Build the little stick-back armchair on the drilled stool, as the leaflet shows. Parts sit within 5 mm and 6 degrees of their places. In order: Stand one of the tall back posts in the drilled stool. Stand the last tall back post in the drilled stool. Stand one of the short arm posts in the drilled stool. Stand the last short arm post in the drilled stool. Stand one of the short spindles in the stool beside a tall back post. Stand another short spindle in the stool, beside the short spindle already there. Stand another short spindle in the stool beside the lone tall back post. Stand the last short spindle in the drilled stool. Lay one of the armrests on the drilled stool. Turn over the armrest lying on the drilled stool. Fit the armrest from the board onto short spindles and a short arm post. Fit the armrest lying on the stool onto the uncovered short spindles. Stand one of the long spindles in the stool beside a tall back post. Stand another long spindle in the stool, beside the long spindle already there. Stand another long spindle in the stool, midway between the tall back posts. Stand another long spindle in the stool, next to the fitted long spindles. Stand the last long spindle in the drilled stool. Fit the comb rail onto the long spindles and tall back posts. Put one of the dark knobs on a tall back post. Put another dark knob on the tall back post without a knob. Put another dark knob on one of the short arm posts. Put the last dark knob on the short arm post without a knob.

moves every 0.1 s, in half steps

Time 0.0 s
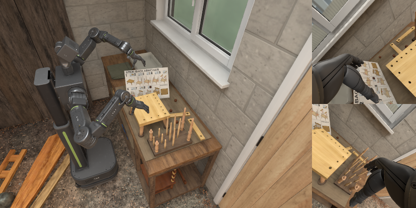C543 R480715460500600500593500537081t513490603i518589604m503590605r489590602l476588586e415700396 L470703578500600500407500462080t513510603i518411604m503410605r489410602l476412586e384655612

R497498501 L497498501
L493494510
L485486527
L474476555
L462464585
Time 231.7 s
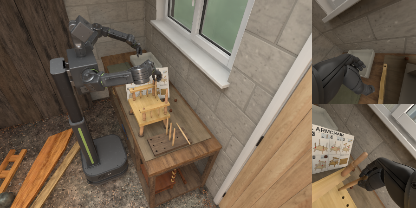C543 R505720557500600500572500569005t513530605i518550605m504546605r489543603l477545591e483650469 L465722662514598484463490407052t513493604i517428605m503428605r490428602l477426592e375660649

Rt500498500i500503500m500503500r500503500l500503500
Rt500496500i500504500m500504500r500504500l500504500
Ri500502500m500505500r500508500l500507500
Rr500508500l499507500
Rl500506500
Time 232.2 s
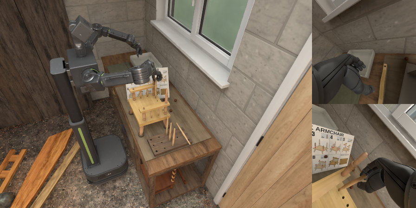C543 R505720557500600500572500569014t513526604i518553605m504552605r489552602l476553591e483650469 L465722662514598484463490407052t513493604i517428605m503428605r490428602l477426592e375660649

R499494497t500498500i500501500m500503501r500504500l500505500
R499478497t500496500i500503500m500504501r500504500l501505500
R501456496
R510440488500498500500e489470488
R524436476500496500500
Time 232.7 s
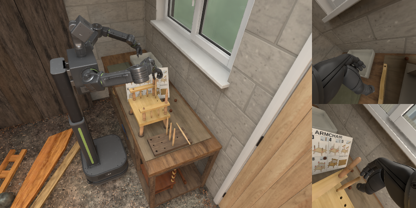C543 R506713557500600500572500569021t513522604i518556605m504556606r489557602l477559591e482648468 L465722662514598484463490407052t513493604i517428605m503428605r490428602l477426592e375660649

R553442454500490500500
R580452435500486500500
R599460420503482499500
R605464414503482499500
R603470407503480499500e494526452
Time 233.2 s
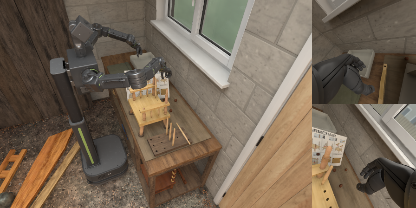C543 R524704543500600501564499577022t513522604i518556605m504557606r489557602l477559591e479648457 L465722662514598484463490407052t513493604i517428605m503428605r490428602l477426592e375660649

R597478401501478498500
R581494391501476496500
R561516381501476496500
R533538376501476496500
R509556375501476498500
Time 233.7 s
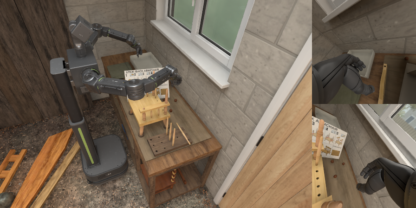C543 R538706519501600502550497586022t513522604i518556605m504557606r489557602l477559591e477657445 L465722662514598484463490407052t513493604i517428605m503428605r490428602l477426592e375660649

R486570380501478498500
R471578386501478498500e459542426
R464582390501480498500
R463582392500480500500
R465586394500480500500
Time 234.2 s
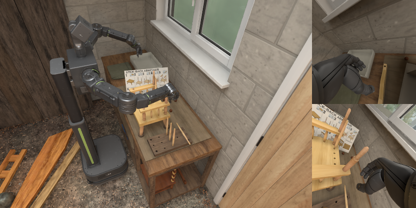C543 R533723495502600503536496593022t513522604i518556605m504557606r489557602l477559591e468667428 L465722662514598484463490407052t513493604i517428605m503428605r490428602l477426592e375660649

R467590401500482500500
R474596424500486500500
R480596450
R489590475500496500500
R495580490
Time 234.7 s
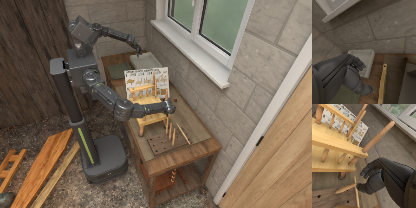C543 R529741482502600504529496596022t513522604i518556605m504557606r489557602l477559591e463674423 L465722662514598484463490407052t513493604i517428605m503428605r490428602l477426592e375660649

R497570497e515518518
R498558499
R498538499
hold
hold
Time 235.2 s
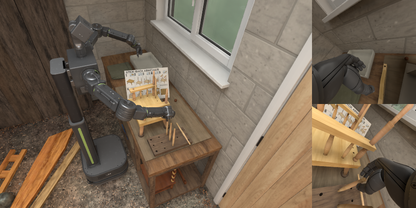C543 R529753482502600504529496596022t513522604i518556605m504557606r489557602l477559591e465677425 L465722662514598484463490407052t513493604i517428605m503428605r490428602l477426592e375660649

hold
hold
hold
R497498501
R497498503
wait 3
R499498497
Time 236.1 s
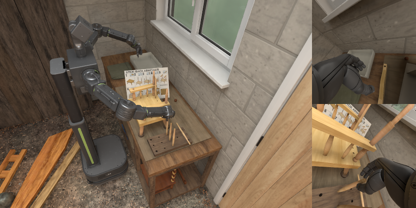C543 R529752483502600504529496596022t513522604i518556605m504557606r489557602l477559591e465677425 L465722662514598484463490407052t513493604i517428605m503428605r490428602l477426592e375660649

Rt500503500i499497500m500496500r500496500l500498500
R499500496t500506500i499495500m500494500r500494500l500496500
Ri500494500m500494500r500494500l500496500
Rt500505500i500494500m500494499r500494500l500495500
Rt500504500i500494500m500494499r500494500l500496500
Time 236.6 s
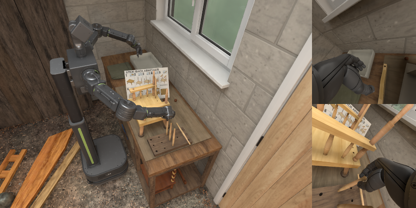C543 R529753482502600504529496596008t513528605i518550606m504549605r489549603l477554591e465677425 L465722662514598484463490407052t513493604i517428605m503428605r490428602l477426592e375660649

Rt500504500i500494500m500494500r500494500l500496500
Rt500501500i500495500m500495500r500494499l500496500
Ri500497499r500495499l500496500
Rt501506498i500496498m500500499r500496500l500491500
hold
